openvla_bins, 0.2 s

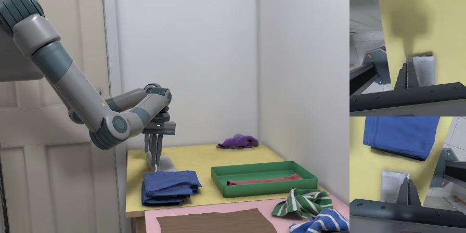R -76 181 1564, -8 99 14, -98 -5 -20, 4. L -117 147 1776, -9 98 15, 98 6 20, 4. Base. Camera 1267, -5 -98 -17

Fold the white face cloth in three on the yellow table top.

140 127 130 127 126 136 0 140 127 130 126 127 137 0 128 128 128
